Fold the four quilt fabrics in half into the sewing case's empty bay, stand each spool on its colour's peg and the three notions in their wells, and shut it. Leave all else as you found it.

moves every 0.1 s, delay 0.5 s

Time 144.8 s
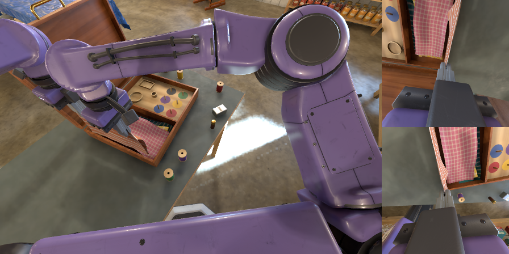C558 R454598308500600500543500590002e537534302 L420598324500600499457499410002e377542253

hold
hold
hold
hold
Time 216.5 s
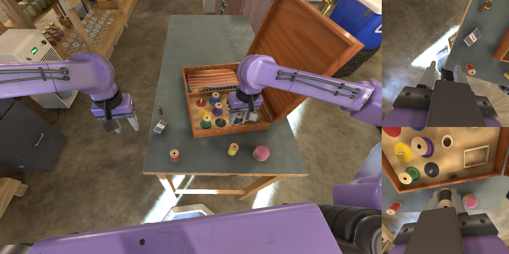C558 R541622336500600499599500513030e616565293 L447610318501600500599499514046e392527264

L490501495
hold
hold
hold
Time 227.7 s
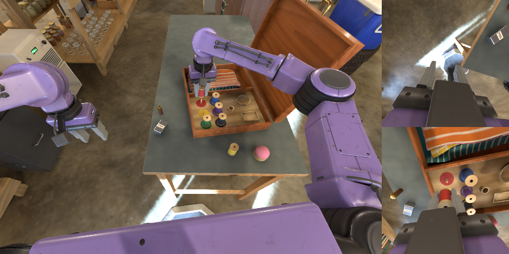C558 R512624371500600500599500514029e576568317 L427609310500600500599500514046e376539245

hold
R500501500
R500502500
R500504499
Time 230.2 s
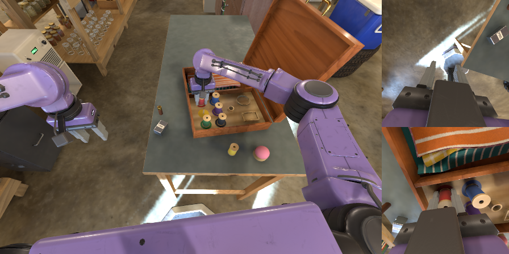C558 R513640373500600500599500513029e575576317 L427609310500600500599500514046e376539245

hold
hold
hold
hold
R500491500
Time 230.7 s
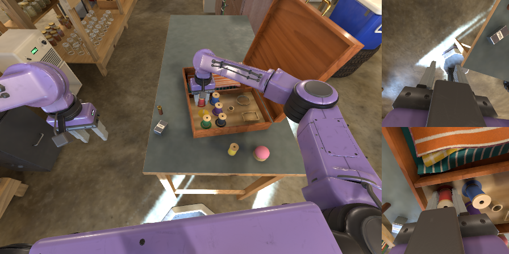C558 R513640373500600500599500513046e575576317 L427609310500600500599500514046e376539246

R500481500
R500468500e503486500
R501460498e504483499
R505459491e512483497
R510465481
R515477471
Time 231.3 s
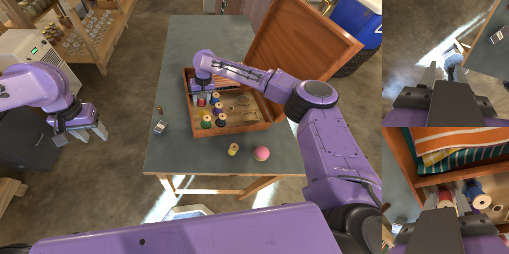C558 R513640373500600500599500513046e575576317 L427609310500600500599500514046e376539245

R519487462
R521495457e540494485
R522499455e540497483
R522501455e538499482
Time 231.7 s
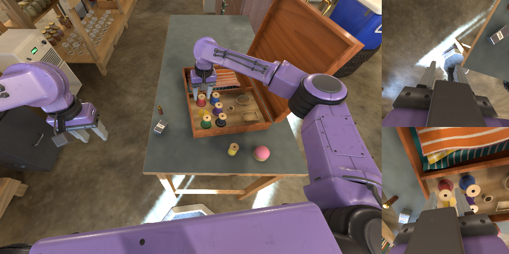C558 R513629372500600501599500513046e577570317 L427609310500600500599500514046e376539245

R522502455499501499500e536499481
R522502455e534498480
R522502454e532498479
R522502454499500500500e532499477
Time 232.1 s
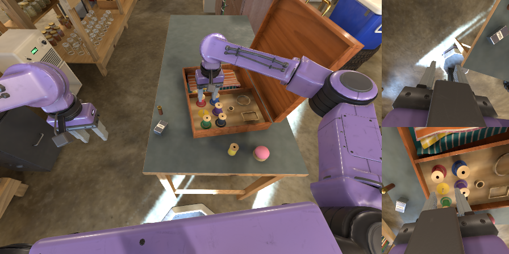C558 R518622362500600501599500513046e587566313 L427609310500600500599500514046e376539245

R522502454e531501476
R522501455e529500475
R522501455e530503473
R522502455
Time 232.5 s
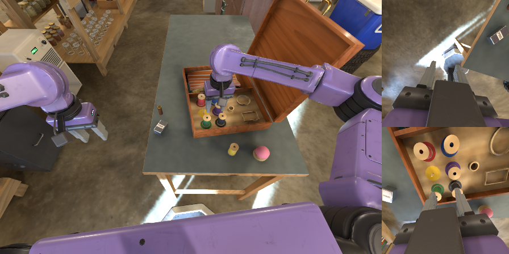C558 R525622347500600501599500513046e599566307 L427609310500600500599500514046e376539245

R522504455
R519512461
R515520468
R509525480
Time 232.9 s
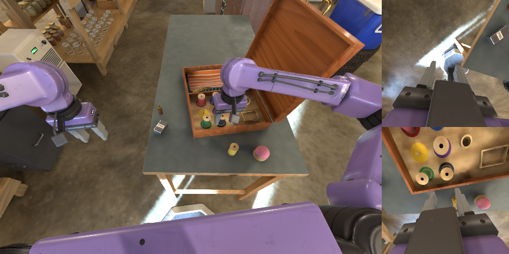C558 R532623333500600501599500513046e610566299 L427608310500600500599500514046e376539245

R505524490
R501516497
R501509499
hold
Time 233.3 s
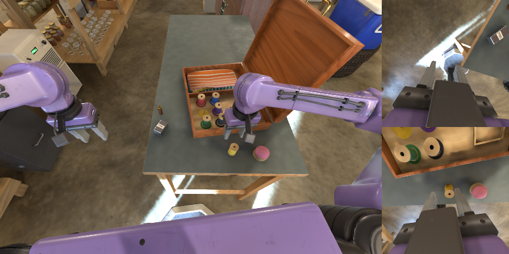C558 R539624319500600501599500513046e619567290 L427609310500600500599500514046e376539245

hold
R500500500
hold
R499502500
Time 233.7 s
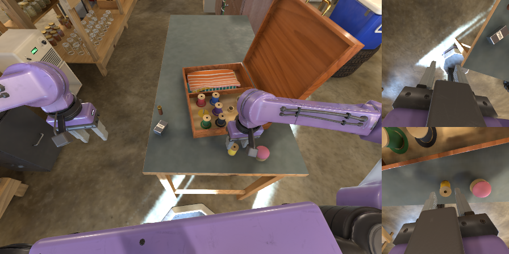C558 R542631314500600500599500513046e621569287 L427609310500600500599500514046e376539245

R500507499
R500513499
R500520499
R500524500
R500526500e498512502
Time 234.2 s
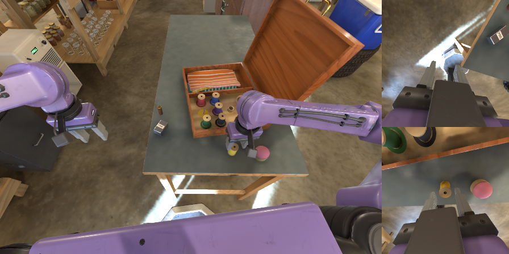C558 R542632314500600500599500513046e621570287 L427609310500600500599500514046e376539245

R500524500e499512501
R500519499
R500513500
hold
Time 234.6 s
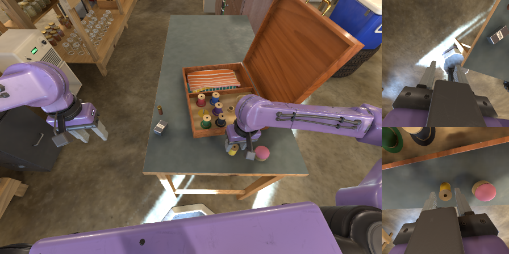C558 R542637314500600500599500513046e621571287 L427609310500600500599500514046e376539245

R500503500
hold
hold
R500500500500499500495
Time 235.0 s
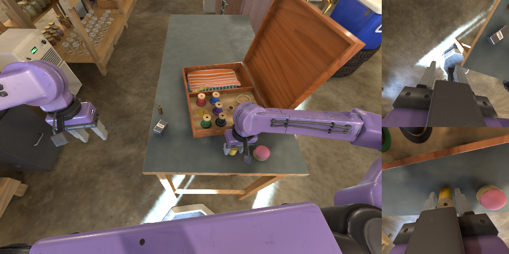C558 R542643314500600500599500513046e620574288 L427608310500600500599500514046e376539245

R500499500
hold
R500499499499500500495
hold
R500500500500500500495
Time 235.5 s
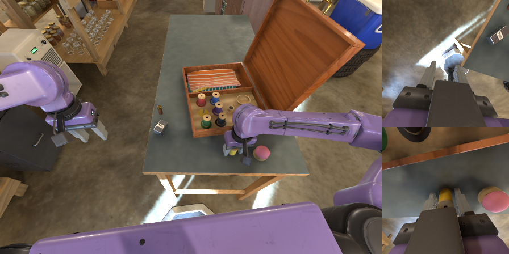C558 R542645314500600500599500513046e620574288 L427608310500600500599500514046e376539245

hold
R500500500500500500495
hold
hold
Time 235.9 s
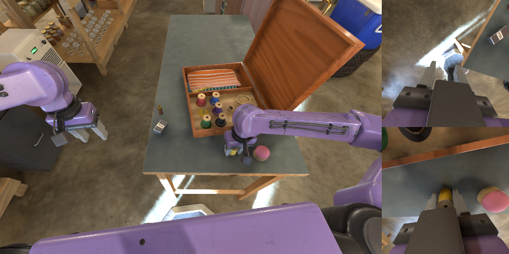C558 R542645314500600500599500514036e620574288 L427608310500600500599500514046e376539245

hold
R500491500500500500495
R500481500
R500468500
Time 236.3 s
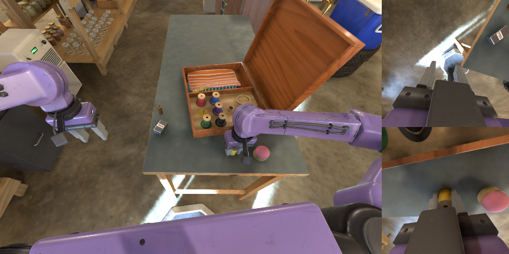C558 R542645314500600500599500514030e620574288 L427608310500600500599500514046e376539245

R500459500
R500453500
R499451503500500500500e500485499
R493458512
R486468524
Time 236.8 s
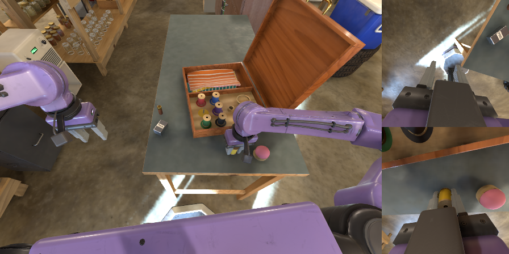C558 R542641314500600500599500514030e620573288 L427608310500600500599500514046e376539245

R480482534
R476491541
R474497543
R473499544e470500529
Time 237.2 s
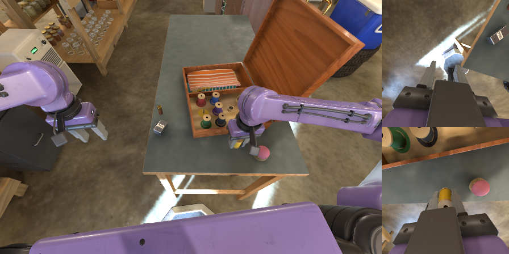C558 R542628314500600500599500514030e621568287 L427608310500600500599500514046e376539245

R473500544
R473500544
R473500544
R474501544e464502523
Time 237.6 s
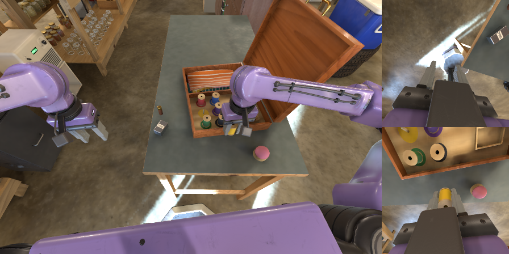C558 R535621325500600499599500514030e615565294 L427609310500600500599500514046e376539245

R474501544e464504521
R475504542e464506519
R479513536e468510516
R484523527e475514512
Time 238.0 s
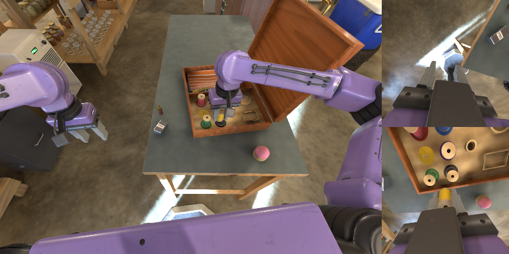C558 R527620339500600499599500514030e604564303 L427609310500600500599500514046e376539245

R490528517e485515507
R496527508e494515503
R499519503
R500510500501500500500
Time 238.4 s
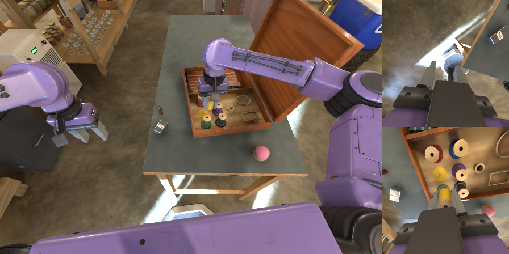C558 R518621353500600499599500514030e593565311 L427609310500600500599500514046e376539245

hold
hold
hold
hold
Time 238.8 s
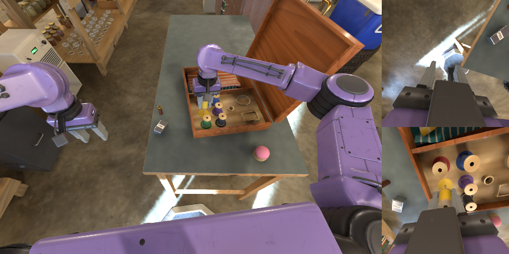C558 R515629358500600499599500513030e586569314 L427609310500600500599500514046e376539245

R501501499
R500502499
R500504498
R500505498
R500507498
R501507499
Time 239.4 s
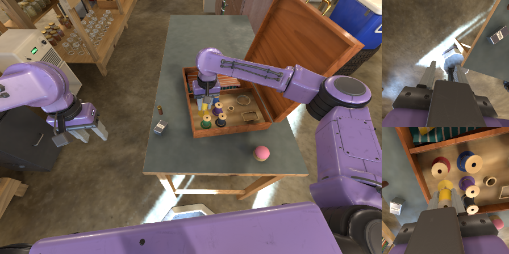C558 R515630358500600500599500513030e586570314 L427609310500600500599500514046e376539245

R501508500
R500507500
R500507500
R500507500
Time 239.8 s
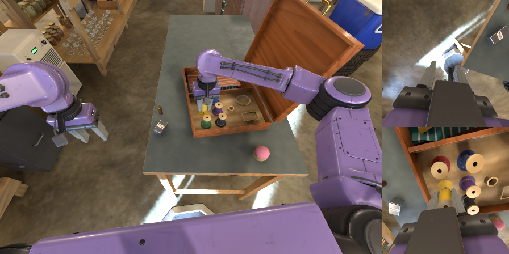C558 R515632358500600500599500513030e586571314 L427609310500600500599500514046e376539245

R500507500
R500508500
R500508500
R500508500
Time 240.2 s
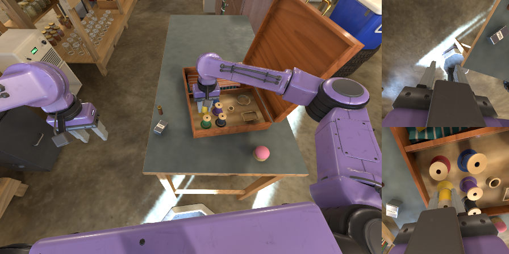C558 R515634358500600500599500513030e586572314 L427609310500600500599500514046e376539245

R500507500
R500507500
R500506500
R500504500e500505500
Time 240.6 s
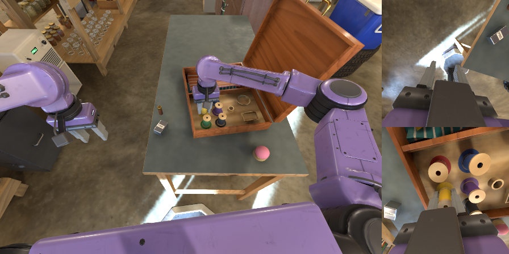C558 R515637358500600500599500513030e586572314 L427609310500600500599500514046e376539245

R500502500e500504500
Re500503500
hold
hold
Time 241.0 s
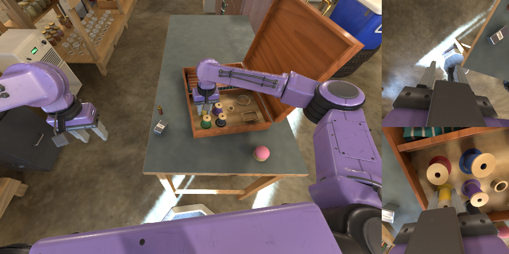C558 R515639358500600500599500513030e586573314 L427609310500600500599500514046e376539245

hold
R500501500500500500516
hold
R500501500
hold
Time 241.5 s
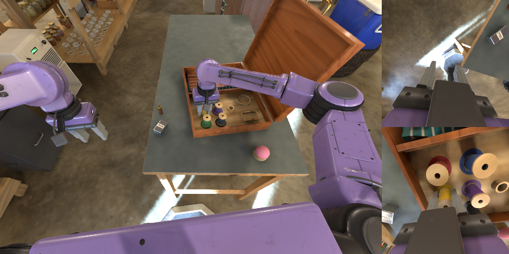C558 R515639358500600500599500513030e586574314 L427608310500600500599500514046e376539245

hold
hold
R500488500
R500476500
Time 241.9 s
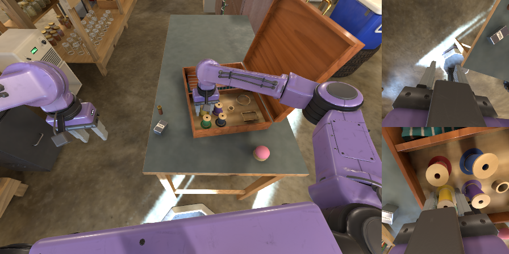C558 R515640358500600500599500513046e586574314 L427608310500600500599500514046e376539245

R500465500500501500500e503485499
R500463499
R500473499
hold
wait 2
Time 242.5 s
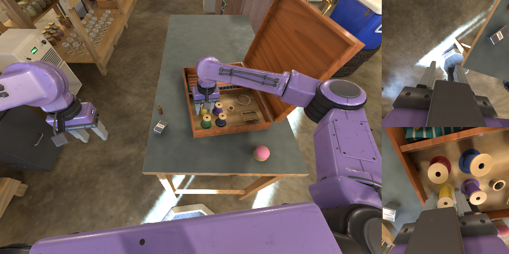C558 R515636358500600500599500513046e586573314 L427608310500600500599500514046e376539245

hold
R496492501500500500495
R490485502500499500500
R477483503500499500495
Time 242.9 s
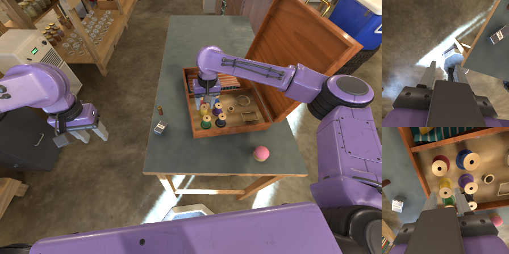C558 R515628358500600500599500513046e587570314 L427609310500600500599500514046e376539246

R465488504e467493509
R455494504e459499510
R451498504e454500509
R449500504e452503507
R450501503
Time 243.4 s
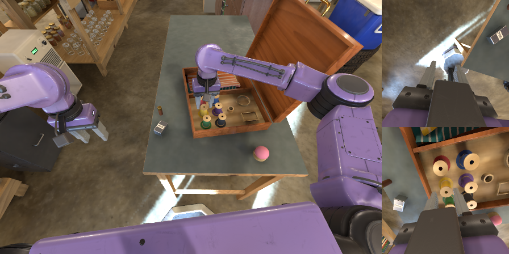C558 R514626358500600500599500513041e586568314 L427609310500600500599500514046e376539246

R450501504
R450501504
R449502504e446505495
R450503504e443506492
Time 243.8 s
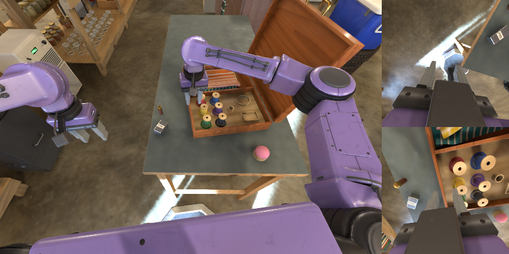C558 R502623359500600500599500513036e574566317 L427609310500600500599500514046e376539245

R454510503e446510489
R462517503e453513488
R475522502
R487522502
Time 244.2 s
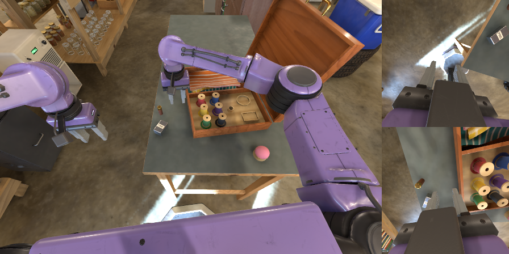C558 R485623361500600499599500513036e557566318 L427609310500600500599500514046e376539245

R496516501
hold
R500503500
hold
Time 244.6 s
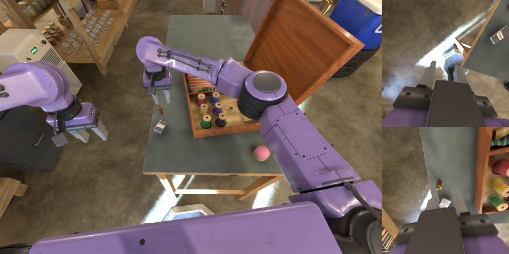C558 R470625362500600499599500513036e540569315 L427608310500600500599500514046e376539245

hold
hold
R500503500
R499507499
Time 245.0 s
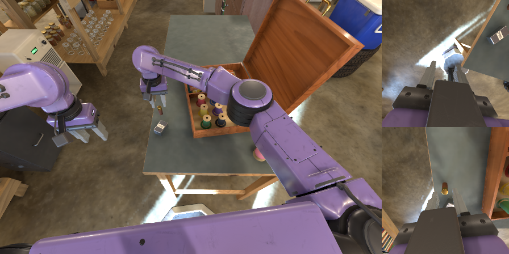C558 R467631362500600500599500513036e535572313 L427609310500600500599500514046e376539245

R499513498
R499516498
R499519499
R500519500
R500517500
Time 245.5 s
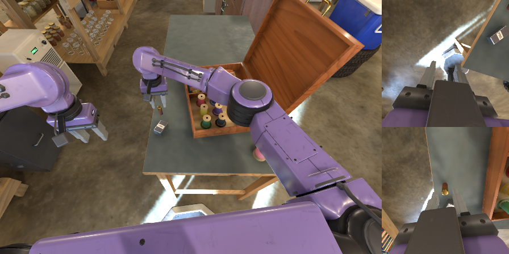C558 R467632362500600500599500513036e535572313 L427609310500600500599500514046e376539245

R500513500
hold
hold
hold
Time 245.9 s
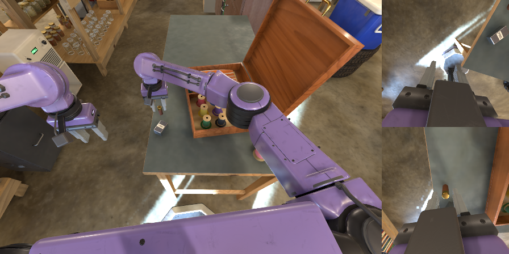C558 R467637362500600500599500513036e535574313 L427609310500600500599500514046e376539245

hold
R500500499500501500495
hold
R500500499500501500495
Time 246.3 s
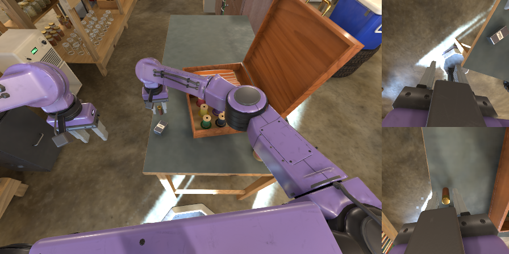C558 R466641362500600500599500513036e534577313 L427609310500600500599500514046e376539245

hold
R501500500500500500495
hold
R500500500500500500495
hold
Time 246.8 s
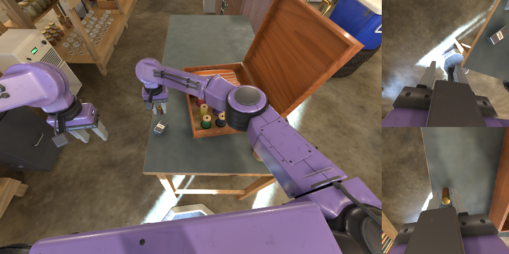C558 R466641361500600500599500513026e534577313 L427609310500600500599500514046e376539245

R500499500500500500495
hold
hold
R500500500
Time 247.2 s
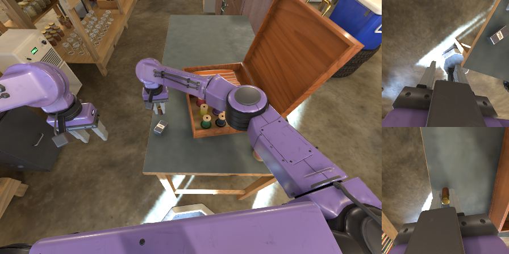C558 R467642362500600500599500512017e534577313 L427609310500600500599500514046e376539245

R500499500
R500491500
R500481500e503494501
R500467500e503486502
R500457499e504482501
R501451500500499500500e502478501
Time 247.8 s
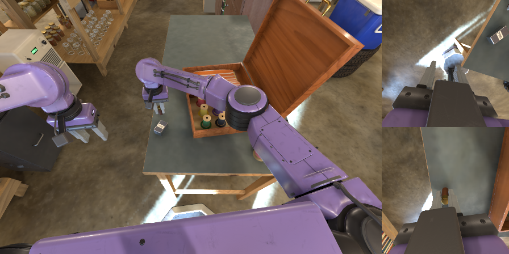C558 R467641362500600500599500512017e534576313 L427609310500600500599500514046e376539245

R504451500
R518460500
R533473500
R545486500e552491512
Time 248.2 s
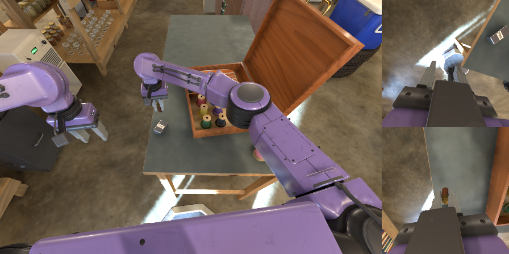C558 R467635362500600500599500512017e535574313 L427609310500600500599500514046e376539245

R551495500e556496510
R553499501e555500507
R553501501e552498504
R553501500e551501501
